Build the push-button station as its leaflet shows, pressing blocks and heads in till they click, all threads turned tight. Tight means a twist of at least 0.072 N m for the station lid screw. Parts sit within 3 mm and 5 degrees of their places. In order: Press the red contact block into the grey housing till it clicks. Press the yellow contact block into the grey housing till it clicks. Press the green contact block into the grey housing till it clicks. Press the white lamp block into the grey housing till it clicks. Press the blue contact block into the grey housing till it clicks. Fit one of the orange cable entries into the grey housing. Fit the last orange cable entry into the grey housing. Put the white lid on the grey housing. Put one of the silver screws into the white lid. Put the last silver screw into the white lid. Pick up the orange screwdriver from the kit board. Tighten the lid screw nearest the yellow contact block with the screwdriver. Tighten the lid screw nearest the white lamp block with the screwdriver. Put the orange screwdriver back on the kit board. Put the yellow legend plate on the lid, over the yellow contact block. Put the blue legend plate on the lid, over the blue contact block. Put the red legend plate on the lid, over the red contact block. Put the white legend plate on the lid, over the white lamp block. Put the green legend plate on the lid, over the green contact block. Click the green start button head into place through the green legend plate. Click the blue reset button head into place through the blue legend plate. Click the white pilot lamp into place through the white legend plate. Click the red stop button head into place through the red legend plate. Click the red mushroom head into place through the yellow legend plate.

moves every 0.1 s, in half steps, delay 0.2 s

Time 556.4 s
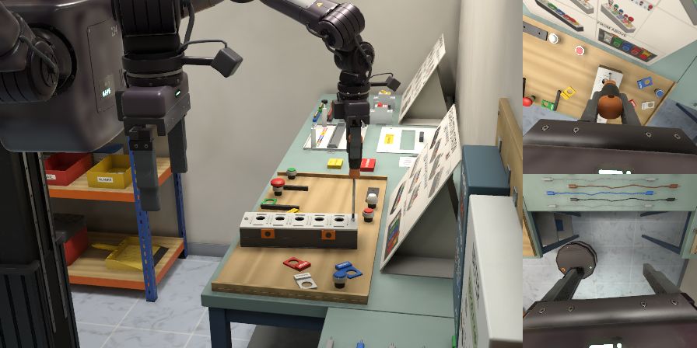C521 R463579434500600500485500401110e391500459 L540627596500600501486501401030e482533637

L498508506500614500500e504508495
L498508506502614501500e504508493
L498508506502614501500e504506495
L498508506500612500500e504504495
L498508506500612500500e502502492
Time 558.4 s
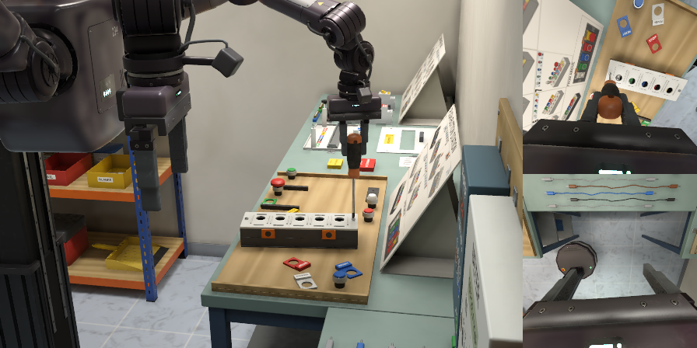C521 R463579435500600500485500401110e390500459 L541627597500600500403500475030e482536640

L496500501500386500500e502504492
L494498500500386500500e503500490
L494498500500386500500e503500490
L496498501499386502500e503504490
L496498501499386502500e503504488
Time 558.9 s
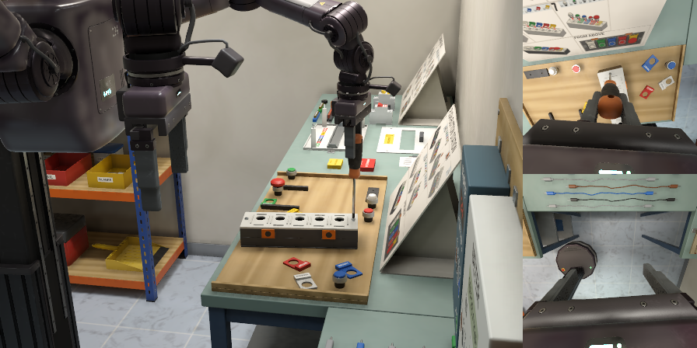C521 R463579434500600500485500401110e390500459 L540627596500600501487501401030e482537640

L496500501499384502500e503504490
L496500499500386500500e503502490
L498500499500386500500e503504490
L498500499498386501500e505508491
L498500501498386501500e502502494
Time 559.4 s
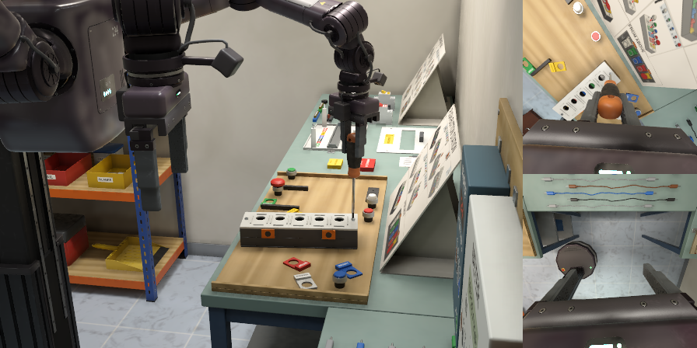C521 R463579435500600500485500401110e390500459 L540627596500600501582501443030e483538639

L499498504500386500500
L499498504500386500500e502502494
L499500504500384500500e502500492
L499498504500386500500e505506491
L499500504500394500500e504508493
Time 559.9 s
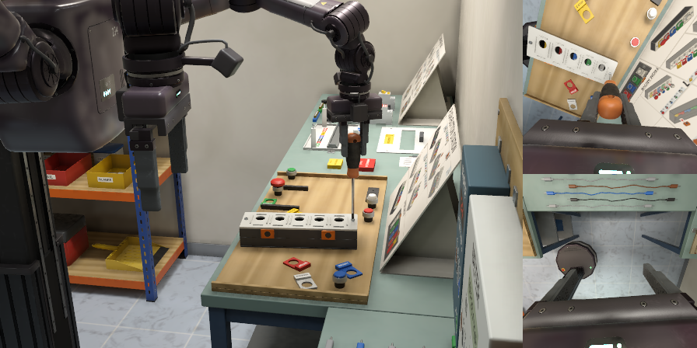C521 R463579434500600500485500401110e390500459 L541627596500600499593501536030e483538640

L499502504500434500500e503500490
L499506504500484500500
L497508503500546500500e500488485
L498506501500592500500e500490485
L496506501501612498500
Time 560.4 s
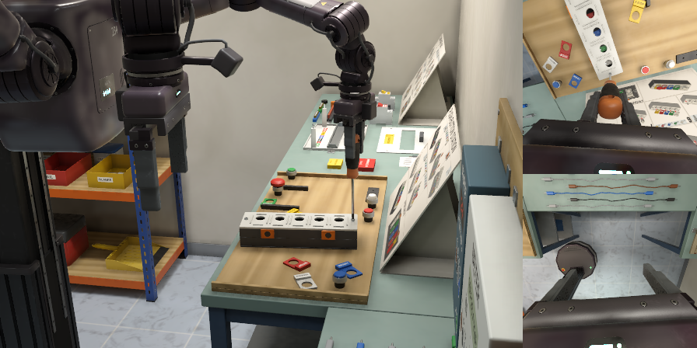C521 R463579434500600500485500401110e390500459 L541627596499600499560501580031e483537639

L495506503500618500500
L495506503500618500500
L495506503500618500500e501496490
L494506505500618500500
L494506505500618500500e504506495
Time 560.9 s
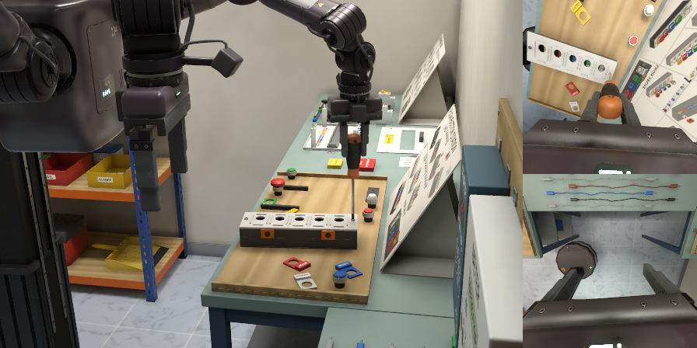C521 R463579434500600500485500401110e391500459 L540627596499600500599501488030e482533637

L494506505500618500500e503508497
L496506505500616500500e502504494
L496506507500618500500e504506495
L496506505502618501500e503508497
L496506507502618501500e503508497
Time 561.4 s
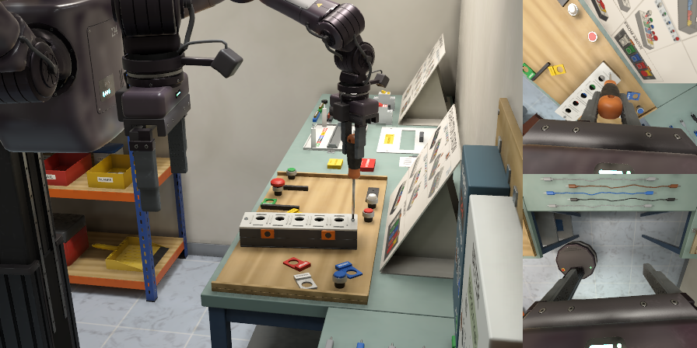C521 R463579434500600500485500401110e391500459 L540627596499600500524500403030e482533637

L496506507502618501500e504508495
L498506508500618500500e503506497
L498506508502616501500e504506495
L498506506502616501500e502504492
L500506506502618501500e503504490
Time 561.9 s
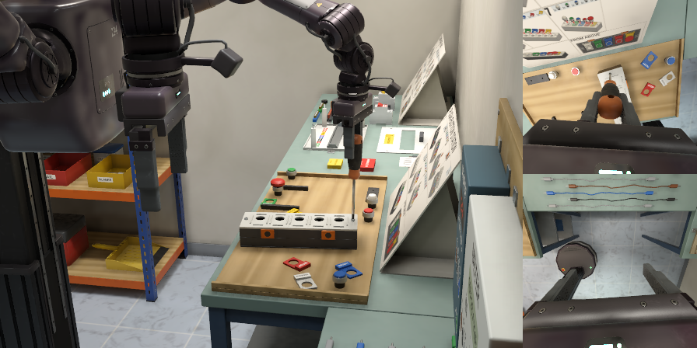C521 R463579434500600500485500401110e391500459 L540627596500600500424500434030e482533638

L500506506502618501500e502504492
L498506506502616499500e504506495
L499506504502618499500
L501506504500610500500
L498502506500566500500
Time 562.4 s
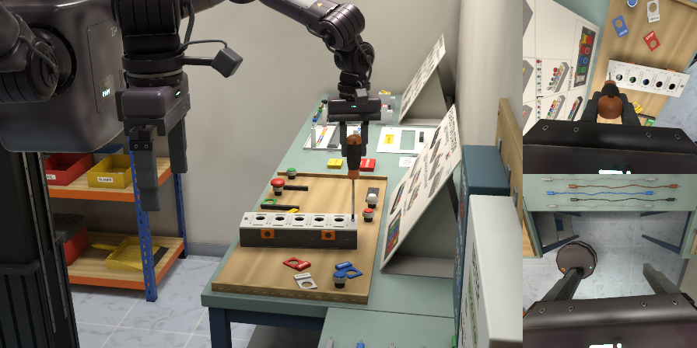C521 R463579434500600500485500401110e391500459 L541628596500600500407500537030e482532638

L497496503502512499500
L496496505502452499500
L497496503500408500500
L496498505500390500500
L495498503501388498500
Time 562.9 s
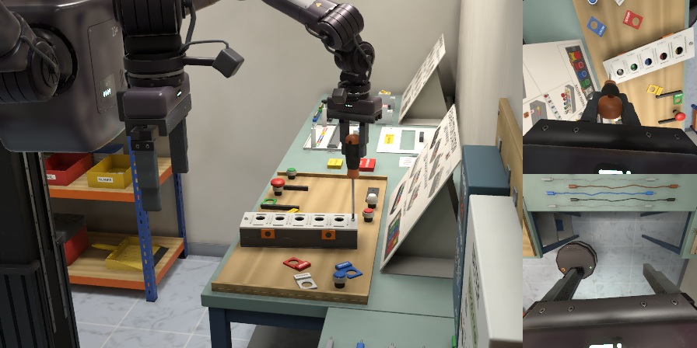C521 R463579434500600500485500401110e390500459 L541627597500600500404500529030e482533638

L493500502501386498500e506520502
L495500503500386500500
L496500501500386500500e504512495
L496498501500386500500e502506492
L496498501500386500500e502504492
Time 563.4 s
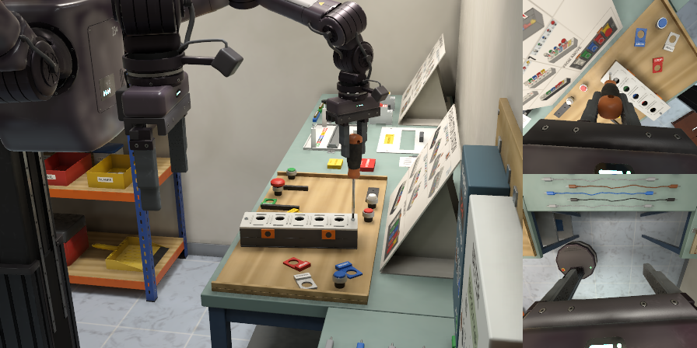C521 R463579434500600500485500401110e390500459 L540627597500600501429501429030e483538640

L496498501500386500500e503502490
L496500501500386500500e503502490
L496500501500386500500e503502490
L496500499500386500500e503502490
L498498499500386500500e503502490
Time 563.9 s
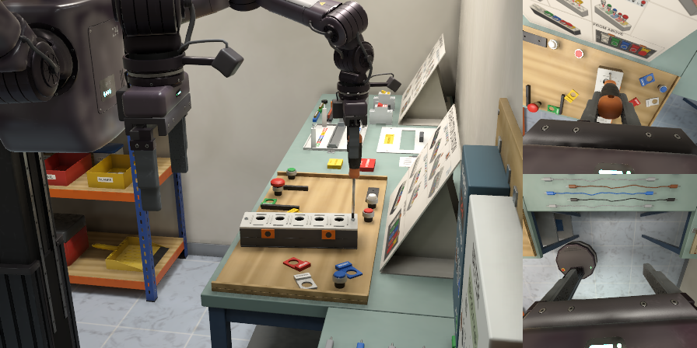C521 R463579434500600500485500401110e390500459 L540627597500600501519501402031e483538640

L498498499498384501500e503502490
L498500501498384501500e502502492
L498500501500386500500
L498500501500386500500e505508491
L499500502498386499500e502500492
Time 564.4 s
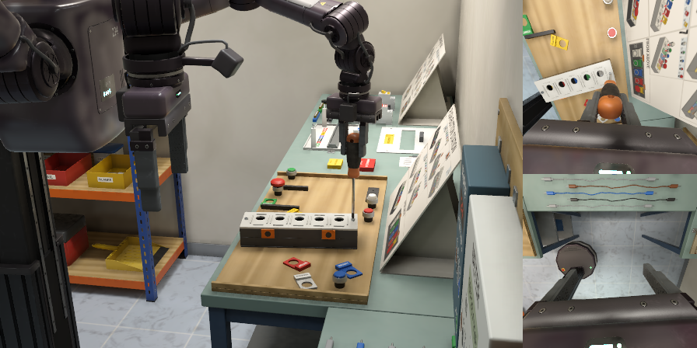C521 R463579435500600500485500401110e390500459 L540627596500600500598500483030e483538639

L499500502498386499500e502500492
L499502502498386499500e504506495
L499504502498394499500e504508495
L499506502498434499500
L499506502498476499500
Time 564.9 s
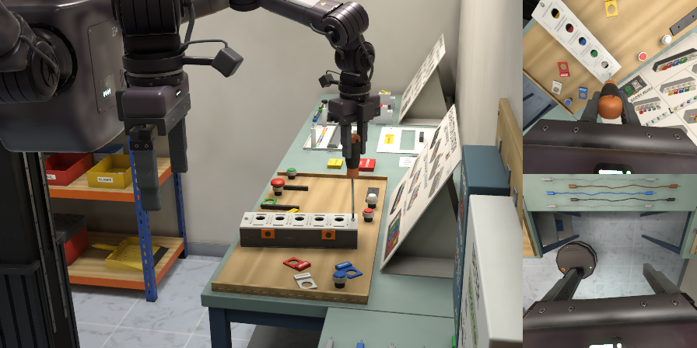C521 R463579434500600500485500401110e390500459 L541627596500600500570500572030e483538639

hold
hold
L497504503498550499500
L495506503498600499500e498484491
L495506503498616499500
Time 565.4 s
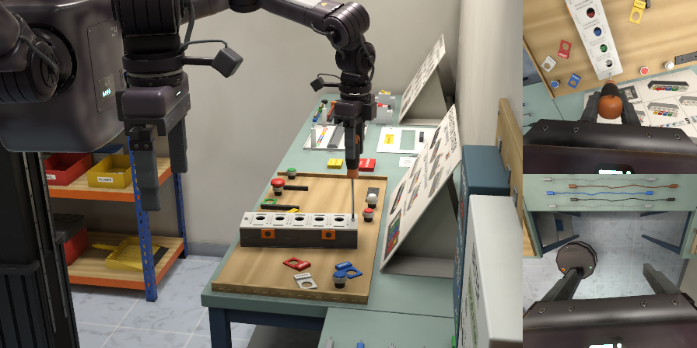C521 R463579434500600500485500401110e391500459 L541628596500600500558500582030e483538639

L495506503500618500500
L495506503500618500500
L495506503499618502500e502502492
L495506503499618502500
L494506505499618502500e501504496
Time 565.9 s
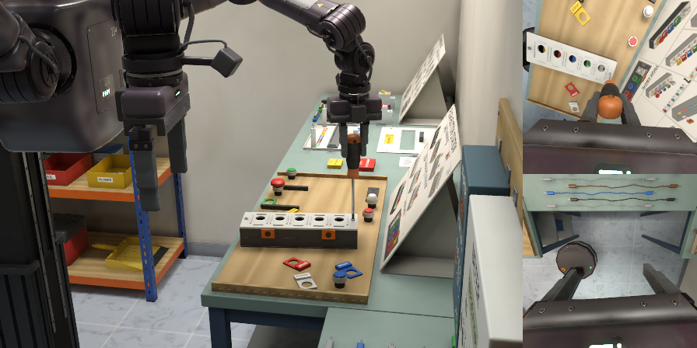C521 R463579434500600500485500401110e391500459 L540628596500600500597501477030e482533637

L494506505498618501500e502508501
L494506507498618501500e502506501
L494506505499618502500e500504500
L496506505500618500500e503506497
L496506505499618502500e503506497
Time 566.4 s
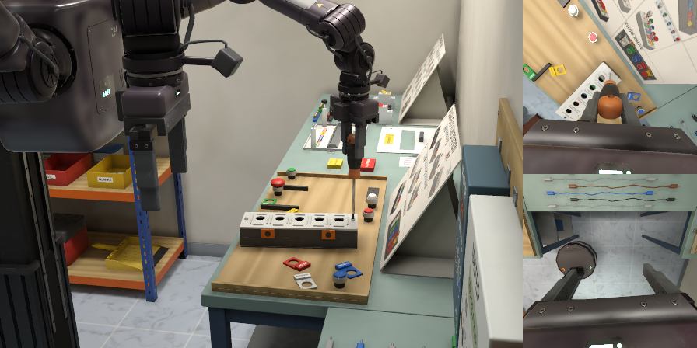C521 R463579435500600500485500401110e391500459 L540628596500600501524501403030e482533637

L496506505499616502500e503506497
L496506505500616500500e502508499
L496506505500618500500e502508499
L498506506499618502500e504508495
L500506506499618502500e504506495
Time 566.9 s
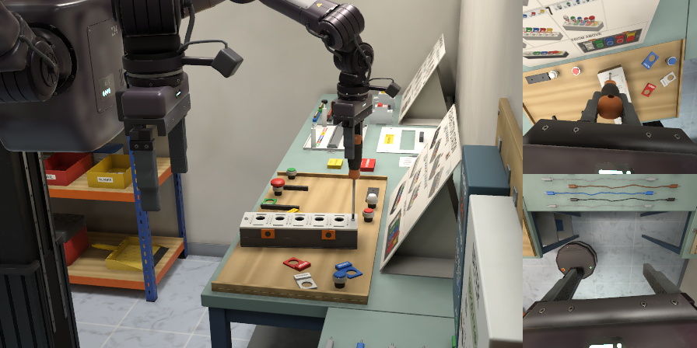C521 R463579434500600500485500401110e391500459 L540628597501600501425501434030e482533638

L498506506500618500500e503506497
L498506506500618500500
L499506504500618500500
L499506504500610500500
L499502504500566500500
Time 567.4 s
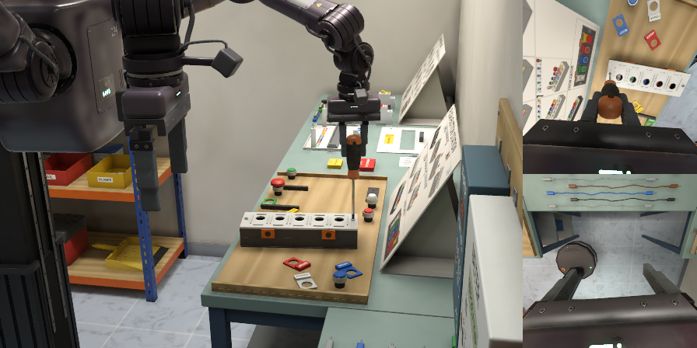C521 R463579434500600500485500401110e391500459 L541628597501600500404501526030e481531637

L497496503500512500500
L497496503502454501500
L496496505500408500500
L494498505501390498500
L494498505500386500500
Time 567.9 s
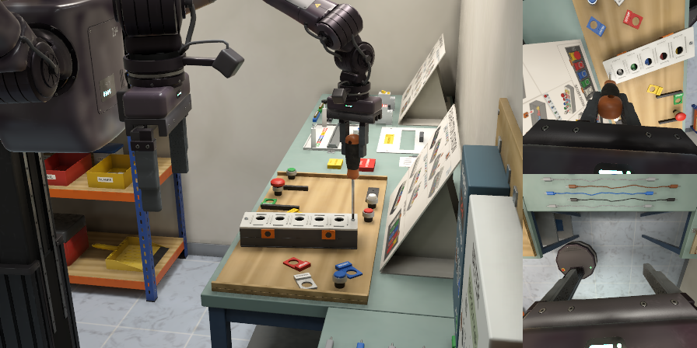C521 R463579434500600500485500401110e390500459 L541627597500600500408500539030e481532637

L495500503500386500500
L495500503500386500500e506522500
L496500501500386500500
L496500501500386500500e504510493
L496500501500386500500e503502490
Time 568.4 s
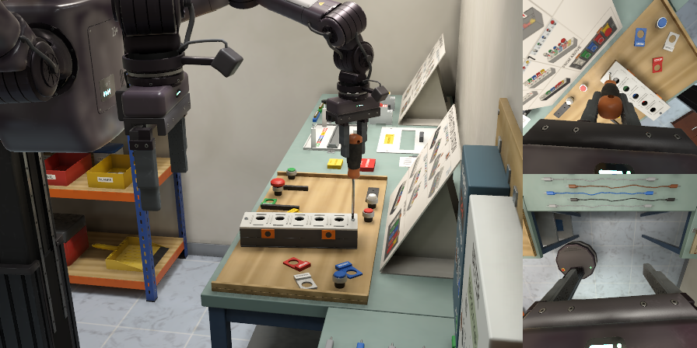C521 R463579434500600500485500401110e390500459 L540627597500600501422500437030e482538640

L496498501500386500500e503502490
L496498501500386500500e503500488
L496498501500386500500
L498498501499386502500e503502488
L498498501499384502500e504502487
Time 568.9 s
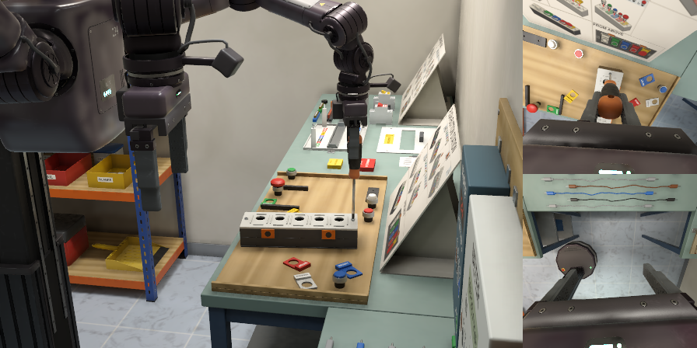C521 R463579434500600500485500401110e390500459 L540627596500600501530501405030e483538640

L498498501500386500500e503500488
L498500501500386500500e503502490
L499500502500386500500e502504492
L499498502500386500500e502502492
L499498502500386500500e504508493
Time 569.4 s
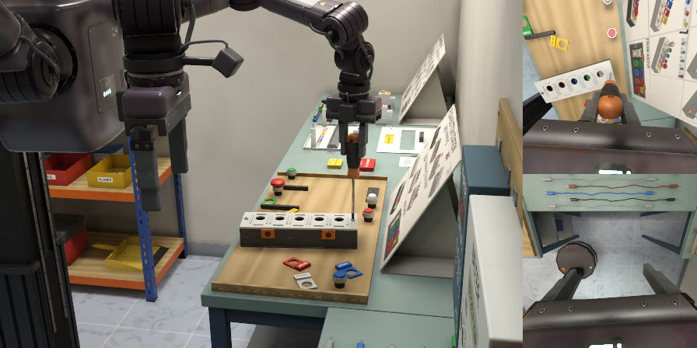C521 R463579434500600500485500401110e390500459 L540627596499600500596500472030e483538639

L499498502500384500500e502504494
L499500504500386500500e502502494
L499498504500394500500e501502496
L499502504500434500500
L497506503498486499500
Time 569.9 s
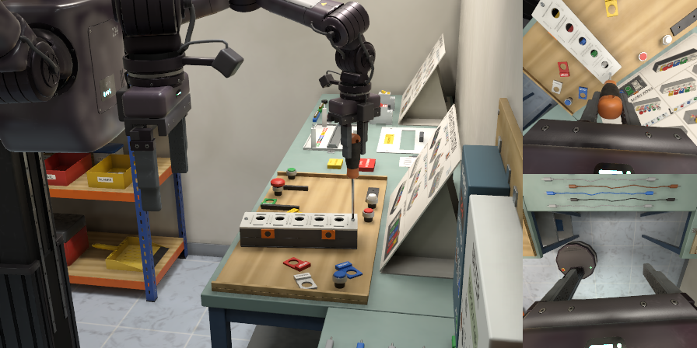C521 R463579434500600500485500401110e390500459 L541627596500600500570501572030e483538639

L495508503498546499500
L496508501500592500500
L498506501500612500500
L496506501500618500500
L495506503500618500500
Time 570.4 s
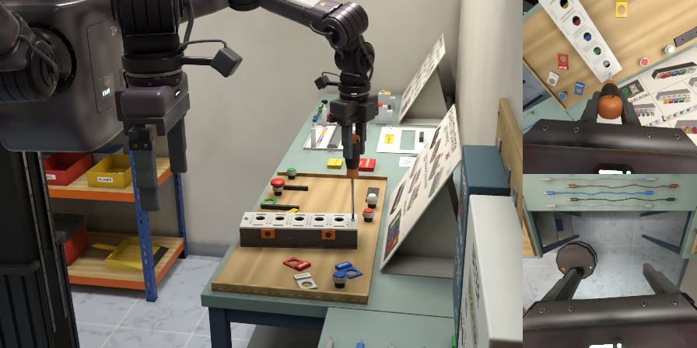C521 R463579435500600500485500401110e391500459 L541628596500600500586501551030e483536638

L495506503500618500500
L495506503500618500500e500498494
L495506503500618500500e501504496
L496506505499618502500e501504496
L496506505499618502500e502508499
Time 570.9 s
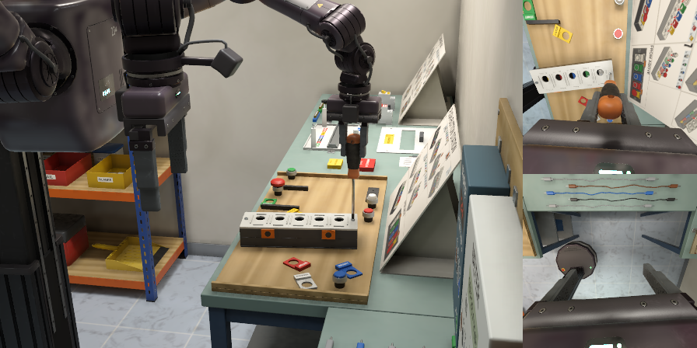C521 R463579434500600500485500401110e391500459 L540628596500600501585501447030e482533637

L494506505500618500500e502508499
L494506505500618500500
L496506505500618500500e503506497
L496506505500618500500e504510499
L498506506499618502500e503508497
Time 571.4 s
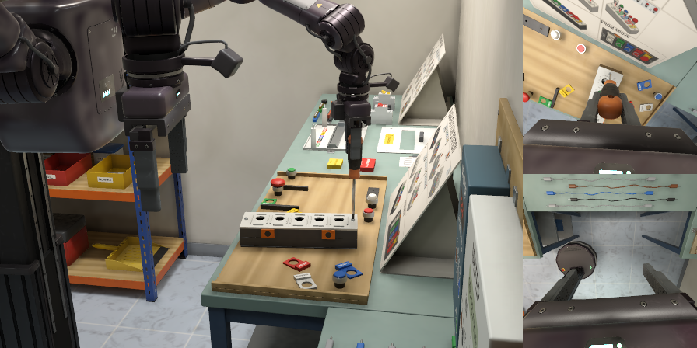C521 R463579434500600500485500401110e391500459 L540628597500600501480501402030e482533637

L498506506499618502500e503508497
L498506506500616500500e502506499
L498506506500618500500e503506497
L499506504500618500500e504506495
L499506504500616500500e504506493
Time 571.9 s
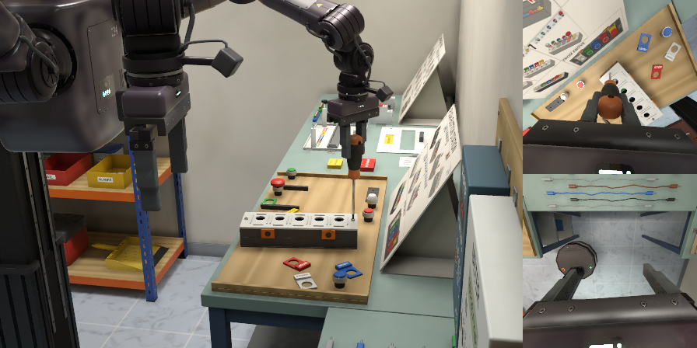C521 R463579434500600500485500401110e391500459 L540628597501600500407501462030e482533638

L499506504500618500500
L499506504500610500500
L499506502500568500500
L497506503500526500500
L497506503
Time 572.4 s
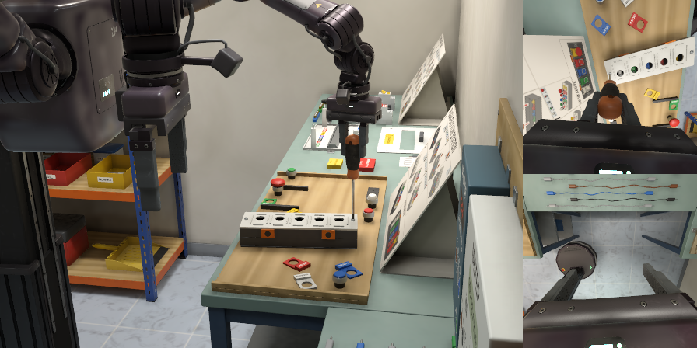C521 R463579434500600500485500401110e391500459 L541628597500600500421501561030e481531637

L497506503500502500500
hold
L497502503500498500500
L497496503500486500500
L497496503500448500500
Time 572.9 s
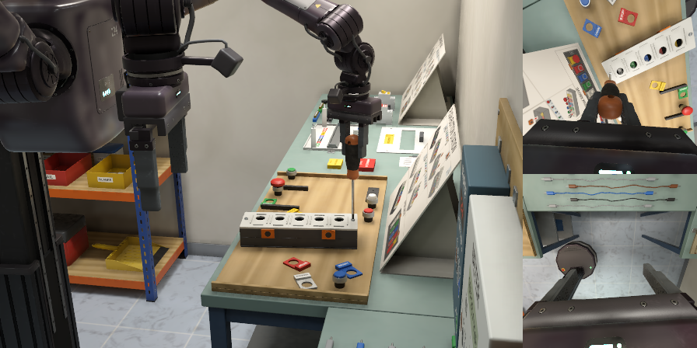C521 R463579434500600500485500401110e391500459 L541628597500600500422500563031e481531637

L496496505500408500500
L494498505501390498500
L495498503501386498500
L495500503500386500500
L496500501500386500500e505518497
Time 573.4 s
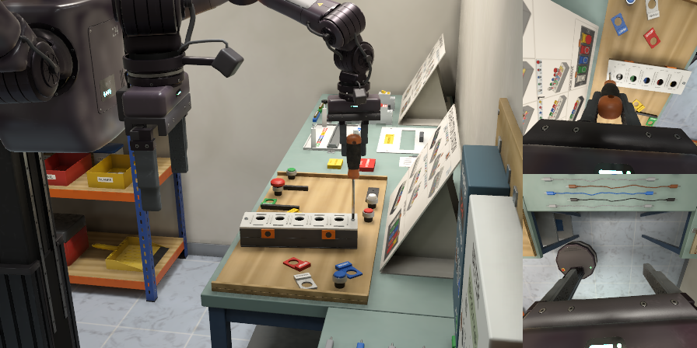C521 R463579435500600500485500401110e390500459 L540627597501600501403501476030e482536639

L496500501500386500500
L496498501500386500500e502504492
L496498501500386500500e503502490
L494498500500386500500e503500490
L496500501500386500500e501494490
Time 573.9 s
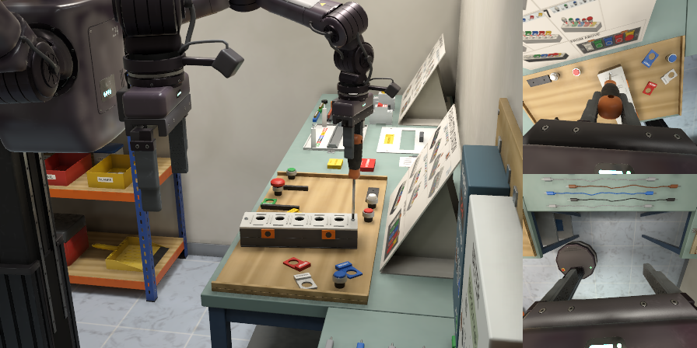C521 R463579434500600500485500401110e390500459 L540627597500600501466501406030e483538640

L496500501500386500500
L498500499500386500500e503504490
L498500499500386500500e503504490
L498498499498384499500e505506491
L498498501498386499500e502500494
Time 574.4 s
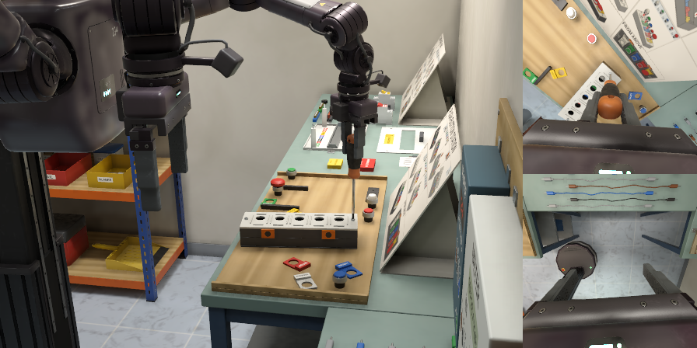C521 R463579434500600500485500401110e390500459 L540627596500600501568501426030e483538639

L499498502498386499500e502502494
L499498502498386499500e505506491
L499500502500386500500e502504492
L501500502498386499500e502500492
L501498504498386499500e504506495
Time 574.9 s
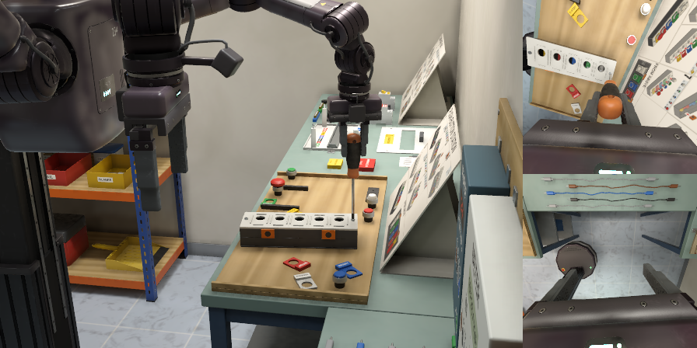C521 R463579435500600500485500401110e390500459 L541628596500600500597500526030e483538639

L499498504498392499500e503506497
L497504503498434499500
L498506501498484499500
L498508501500544500500
L498508501500592500500
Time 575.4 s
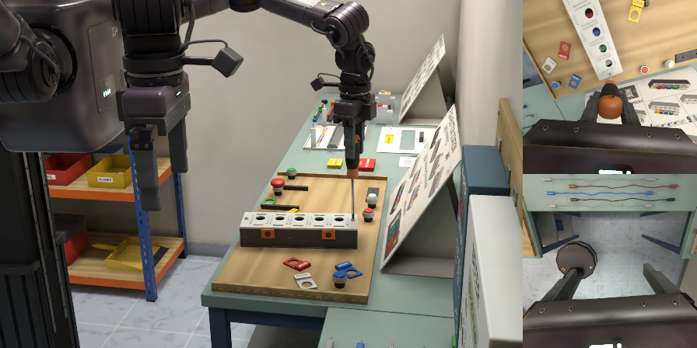C521 R463579435500600500485500401110e390500459 L541627596500600500560500580030e483539640

L496508501500614500500
L496508501500618500500
L495508503498618499500
L495508503498618499500
L495508503500618500500e502502492
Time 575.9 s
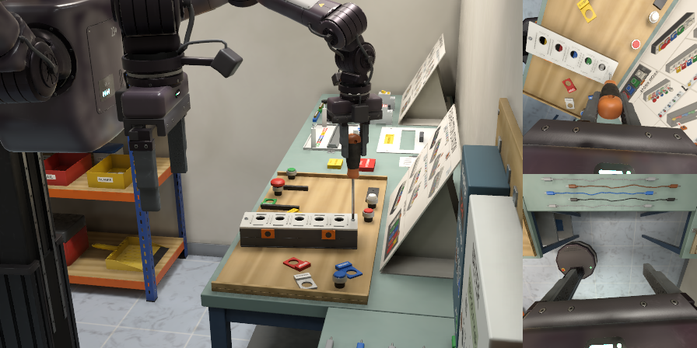C521 R463579434500600500485500401110e391500459 L541628596500600500600500499031e482534637

L495506503500618500500e504506495
L494506505499618502500e503506497
L494506505498618501500e502506499
L494506505498618499500e502506499
L496506505500618500500e504506495
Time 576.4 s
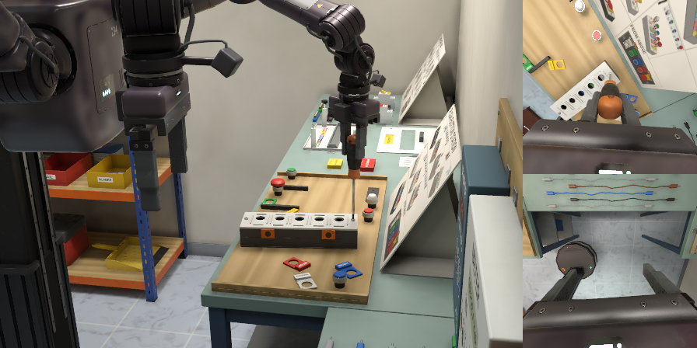C521 R463579434500600500485500401110e391500459 L540628596500600501535501406030e482533637

L496506505500618500500e505510497
L496506505499618502500e503506497
L498506506499618502500e502502494
L498506506500616500500e503506497
L498506506500616500500e502508499
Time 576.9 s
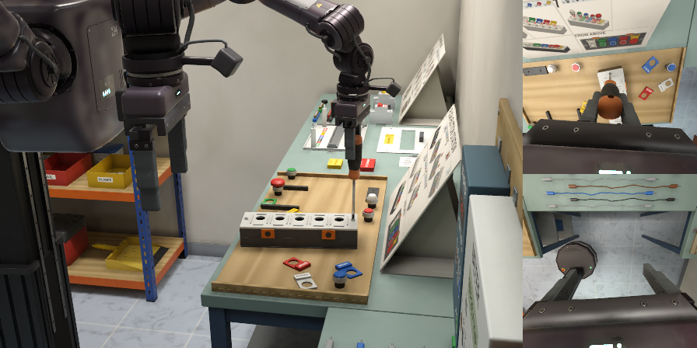C521 R463579434500600500485500401110e391500459 L540628597500600501432501427031e482533638

L498506506500618500500e504506495
L499506504500618500500e504506495
L499506504500618500500
L501506504500616500500e502494486
L499506502500608500500
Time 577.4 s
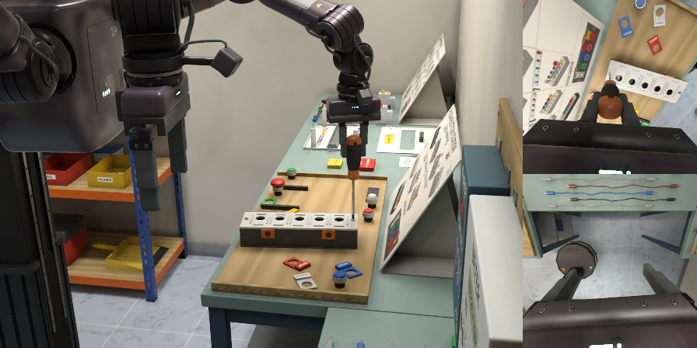C521 R463579435500600500485500401110e391500459 L541628597501600500401501516030e481532638

L499500502500566500500
L497496503500512500500
L497496503500456500500
L494496505500416500500
L494498505501398498500
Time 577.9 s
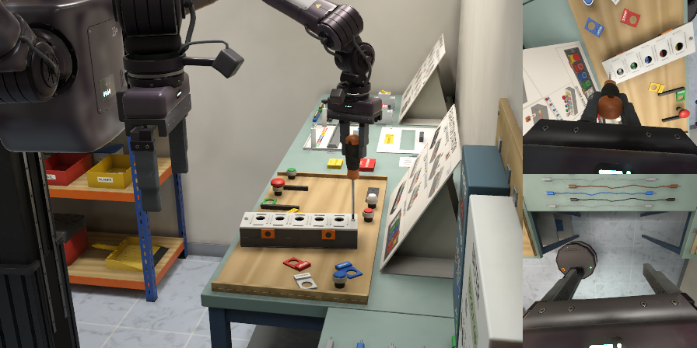C521 R463579434500600500485500401110e391500459 L541628597500600500409500541030e481531637

L495498503500394500500
L495498503500394500500e507520496
L495500503500396500500
L496500501500396500500
L496500501500394500500e506516495
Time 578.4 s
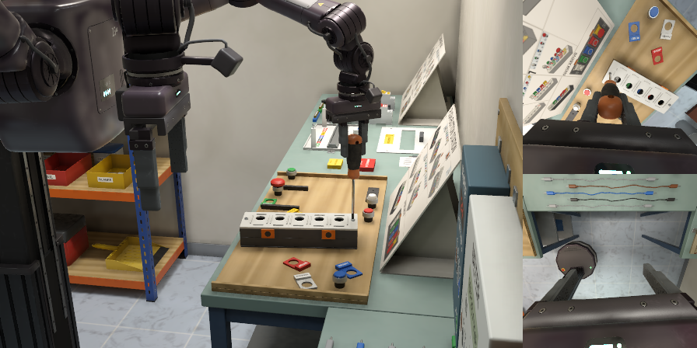C521 R463579434500600500485500401110e390500459 L540628597500600501411500454030e482536640

L496498501500394500500e503502490
L496498501500394500500e503502490
L496498501500394500500e503502490
L496500501500394500500e503502490
L498500501500396500500e503502490
